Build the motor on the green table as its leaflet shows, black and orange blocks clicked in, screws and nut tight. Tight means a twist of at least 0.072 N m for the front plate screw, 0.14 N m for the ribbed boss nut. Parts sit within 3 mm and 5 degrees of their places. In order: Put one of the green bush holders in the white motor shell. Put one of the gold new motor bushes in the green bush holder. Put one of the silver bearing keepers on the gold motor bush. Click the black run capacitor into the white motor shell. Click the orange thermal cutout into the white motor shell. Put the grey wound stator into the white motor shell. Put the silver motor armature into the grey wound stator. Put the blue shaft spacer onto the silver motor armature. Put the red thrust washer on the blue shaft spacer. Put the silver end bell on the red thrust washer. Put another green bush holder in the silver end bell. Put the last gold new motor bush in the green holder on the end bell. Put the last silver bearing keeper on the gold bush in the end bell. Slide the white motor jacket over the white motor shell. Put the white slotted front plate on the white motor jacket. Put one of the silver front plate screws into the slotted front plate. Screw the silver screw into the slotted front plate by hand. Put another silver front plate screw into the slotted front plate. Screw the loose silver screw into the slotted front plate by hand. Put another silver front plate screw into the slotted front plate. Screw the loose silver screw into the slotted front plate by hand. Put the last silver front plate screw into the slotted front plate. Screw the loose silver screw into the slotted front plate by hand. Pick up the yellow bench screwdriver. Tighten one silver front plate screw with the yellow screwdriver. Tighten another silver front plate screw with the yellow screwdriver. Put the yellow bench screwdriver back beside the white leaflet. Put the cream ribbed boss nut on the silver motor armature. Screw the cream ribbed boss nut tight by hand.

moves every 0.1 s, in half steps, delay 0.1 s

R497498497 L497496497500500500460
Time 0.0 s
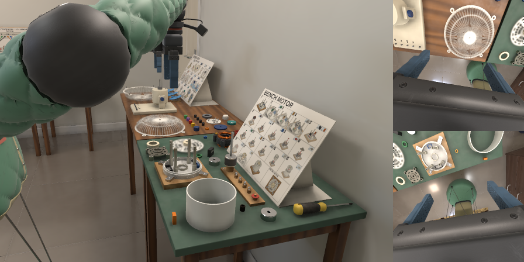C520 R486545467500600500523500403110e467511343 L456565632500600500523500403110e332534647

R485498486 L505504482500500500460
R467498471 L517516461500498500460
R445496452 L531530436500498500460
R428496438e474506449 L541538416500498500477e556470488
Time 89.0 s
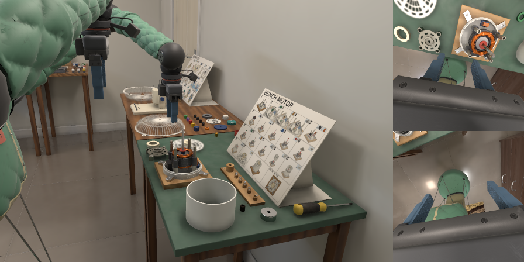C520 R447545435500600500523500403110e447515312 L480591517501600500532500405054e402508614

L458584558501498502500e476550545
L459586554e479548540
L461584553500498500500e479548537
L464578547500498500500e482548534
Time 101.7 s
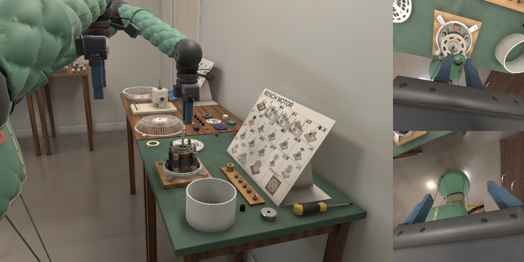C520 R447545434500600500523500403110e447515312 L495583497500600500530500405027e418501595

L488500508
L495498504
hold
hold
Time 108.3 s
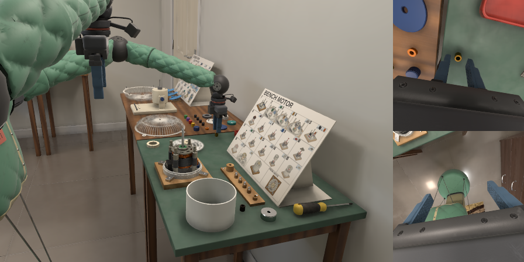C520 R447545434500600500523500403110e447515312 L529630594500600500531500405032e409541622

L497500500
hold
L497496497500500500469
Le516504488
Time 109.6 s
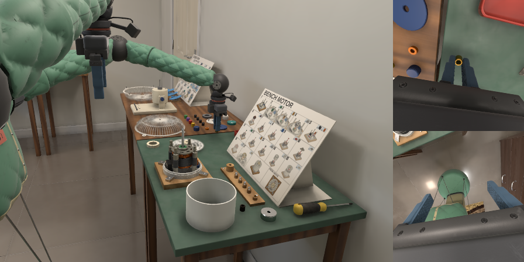C520 R447545435500600500523500403110e447515312 L528621592500600500531500405015e407534622

L468440414e504470486
L464454404e510474484
L463458402e511476482
L461458401e513474481
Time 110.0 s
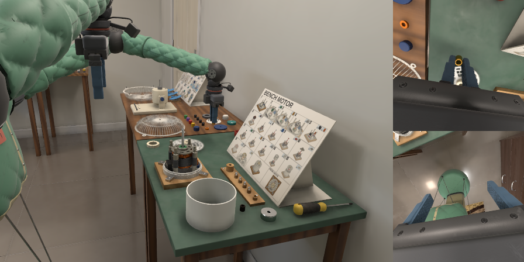C520 R447545434500600500523500403110e447515312 L522609575500600500531500405015e405526620

L462458398e514472477
L461458401e517474474
L461458401e519476473
L461458401e523478472
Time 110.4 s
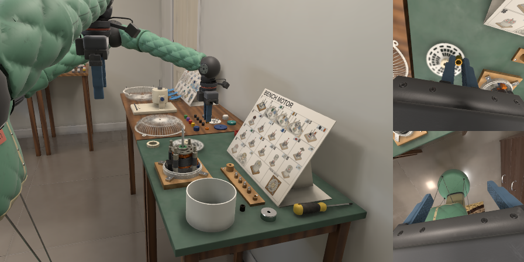C520 R447545434500600500523500403110e447515312 L514601555500600500531500405015e406519617

L462456398e525472468
L461458401e525472465
L463460402e525472462
L463460402e527474461
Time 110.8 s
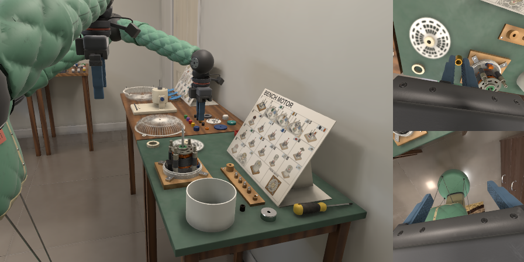C520 R447545434500600500523500403110e447515312 L506593534500600500531500405015e409512610

L463458402e528474459
L460458402e529470454
L463460405e529472454
L465468411e529476454
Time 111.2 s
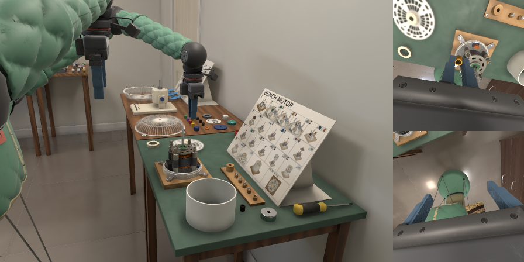C520 R447545434500600500523500403110e447515312 L499585514500600500531500405015e413504602

L467478420
L475490447
L486494472
L494496490
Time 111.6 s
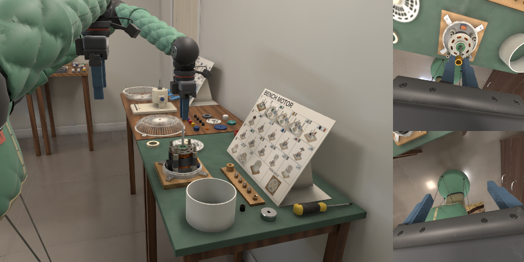C520 R447545434500600500523500403110e447515312 L494581499500600500531500405015e416501596

hold
hold
hold
hold
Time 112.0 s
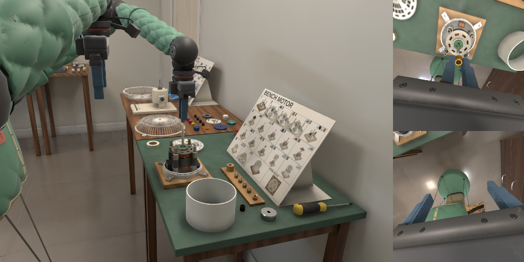C520 R447545434500600500523500403110e447515312 L493581498500600500531500405015e416501596

L497498503
L495498504
hold
hold
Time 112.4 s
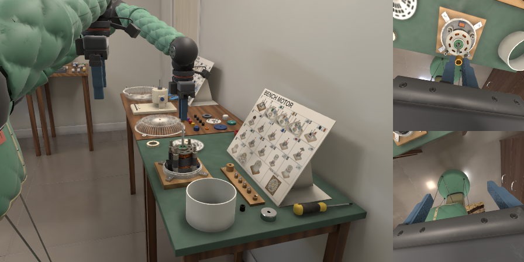C520 R447545434500600500523500403110e447515312 L493581498500600500531500405015e416501596

hold
L498516501
L498534501
L497538503
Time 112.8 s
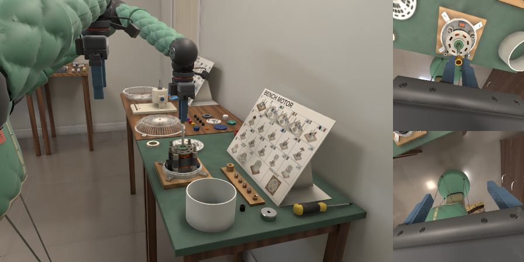C520 R447545434500600500523500403110e447515312 L493585498500600500531500405015e417503596

L497530503e514516495
L498542501e519520494
L498560501e524528495
L498568501
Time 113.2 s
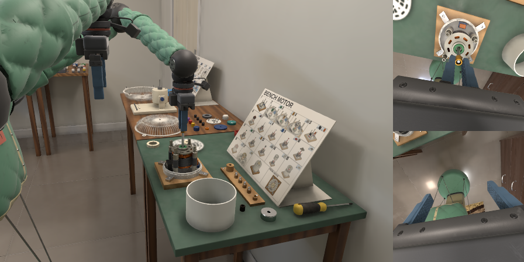C520 R447545434500600500523500403110e447515312 L493595498500600500531500405015e420506596

L498558501
L498540501
L497524503
L496514501
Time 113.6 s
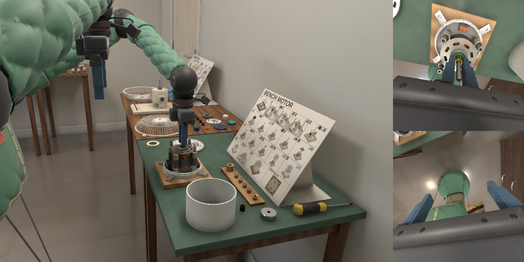C520 R447545434500600500523500403110e447515312 L493605498500600500531500405015e423510596

L496512501
hold
hold
L498502501500500500510
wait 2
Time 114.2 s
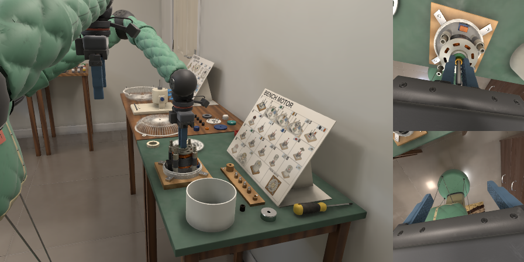C520 R447545434500600500523500403110e447515312 L493606498500600500531500405015e423511596

hold
hold
hold
hold
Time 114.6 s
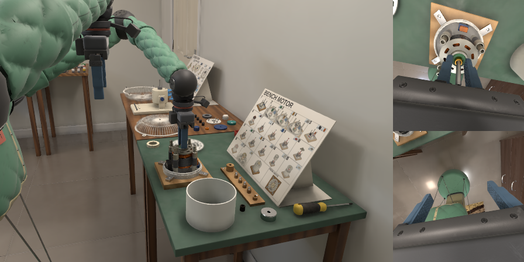C520 R447545434500600500523500403110e447515312 L493606498500600500531500405024e423511596

hold
L497468503e497492497
L497436503e489478496
L498414501e485472498
L500416497e491476492
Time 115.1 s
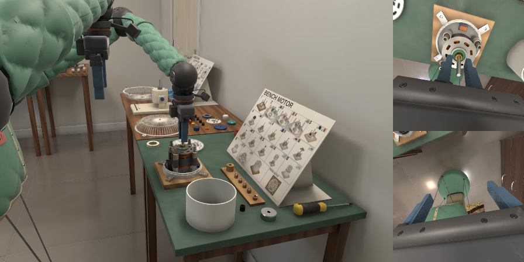C520 R447545434500600500523500403110e447515312 L493596498500600500531500405025e420506596

L518424481e509480474
L541438462500500500535e532486451
L561472442e557502432
L573504431e572520421
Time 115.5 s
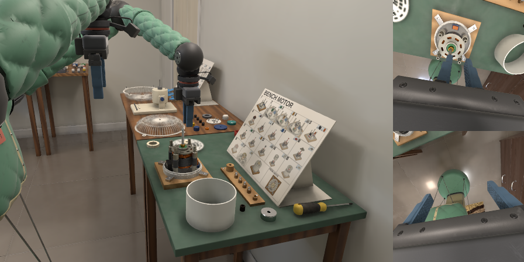C520 R447545434500600500523500403110e447515312 L501584491500600500531500405045e424502588

L574530430e577534417
L573540434e572540418
L570546434e571546417
L570544434e568548414
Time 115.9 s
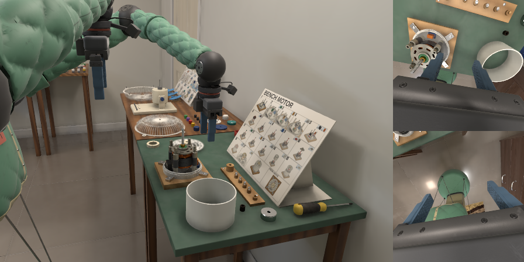C520 R447545434500600500523500403110e447515312 L517592477499600500531501405060e438508572

L570546434e565554414
L573548434e563558411
L573548434e560562405
L573548434e556566403
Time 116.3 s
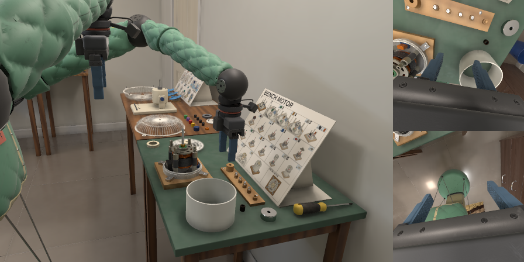C520 R447545434500600500523500403110e447514312 L532602462499600500531501405060e449517554

L571546435e551570403
L570546434e548574397
L571548433e543578388
L570548437e537582388
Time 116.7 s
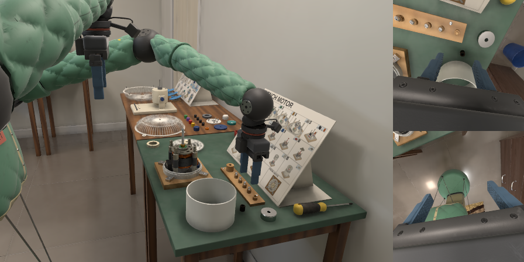C520 R447545434500600500523500403110e447514312 L547612449499600500531500405060e458529535

L560548445e530584397
L547546459e522574412
L526538478
L510524494
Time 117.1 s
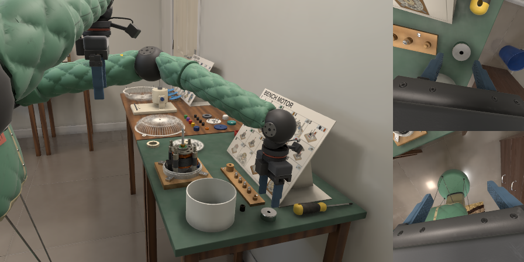C520 R447545434500600500523500403110e447514313 L558622439499600500531501405060e462540520

L501508502
L497502503
hold
hold
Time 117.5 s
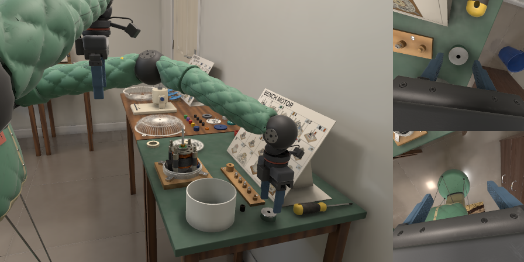C520 R447545434500600500523500403110e447514313 L558624439500600500531500405060e462541519

L498512501
L496526501
L496536501
L496530501
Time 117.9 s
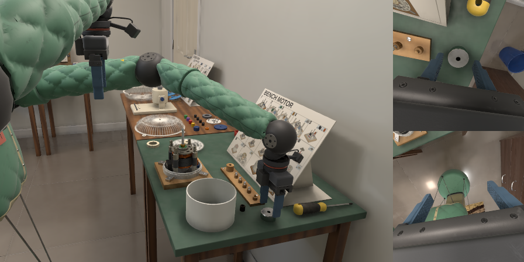C520 R447545434500600500523500403110e447514313 L558629439500600500531500405060e463544519

L496522501
L496510501
Le503516479
hold
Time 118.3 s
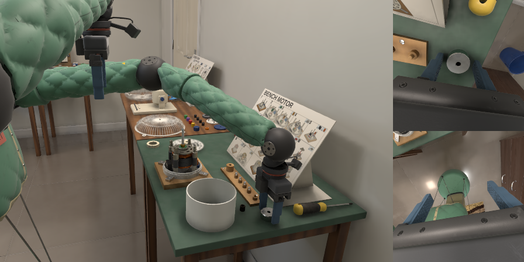C520 R447545434500600500523500403110e447514313 L558632439500600500531500405060e463546519

hold
L497498503500500500460
L497498503500500500460
L497496503500500500460
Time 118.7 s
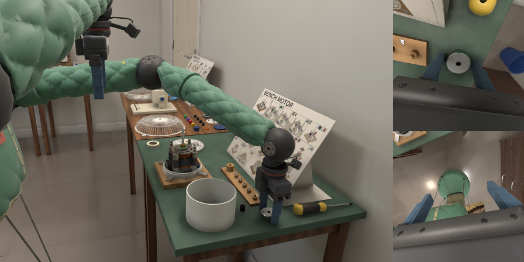C520 R447545434500600500523500403110e447514313 L558632439500600500531500405043e463546519

L498496501500500500490
L498496501499500498490
L496496501499500498490
L497496503500500500500
hold
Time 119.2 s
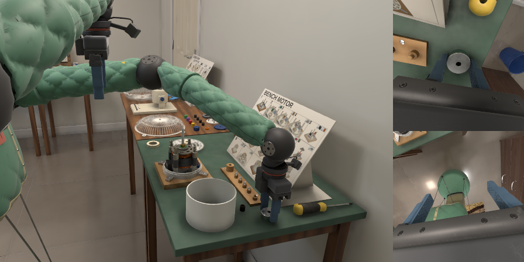C520 R447545434500600500523500403110e447514313 L557632439500600500531500405043e463546519

hold
hold
hold
L496476501
L494454502
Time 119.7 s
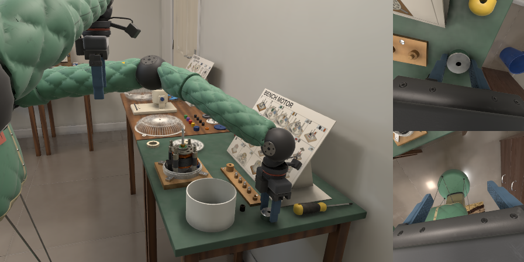C520 R447545434500600500523500403110e447514313 L558632439500600500531500405043e463545519

L486426512e494472502
L473412524e490456522
L453412544e484446554
L436432558e481454575
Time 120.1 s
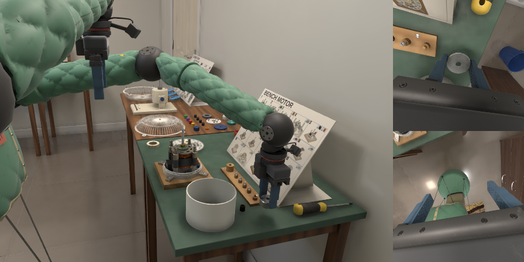C520 R447545434500600500523500403110e447514313 L554617442501600500531500405043e460533528

L427444569e474454586
L427450569e473458582
L424452571e469460583
L423450570e465462581
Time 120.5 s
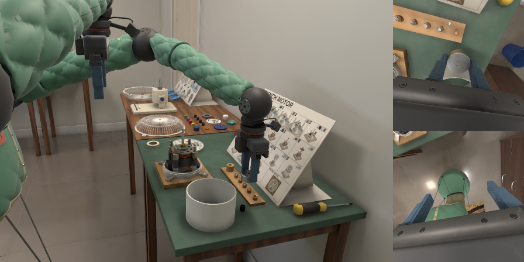C520 R447545434500600500523500403110e447514312 L540607455501600500531500405043e452520548

L421452571e462466578
L423452570e459468578
L424452571e457470575
L426452570e454472572
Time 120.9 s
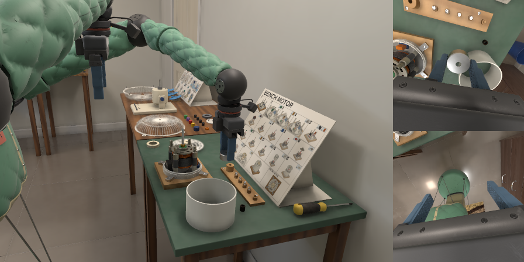C520 R447545434500600500523500403110e447514312 L525597469501600500531500405043e442511565

L424452571e450474573
L423454570e448478572
L421458574e445482574
L423466573e445490571
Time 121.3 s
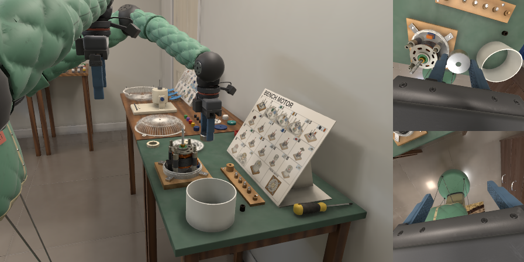C520 R447545434500600500523500403110e447515312 L509588484501600500531500405043e429504582

L427476569e449494566
L436486558e456500557
L456494541e473504536
L474496525
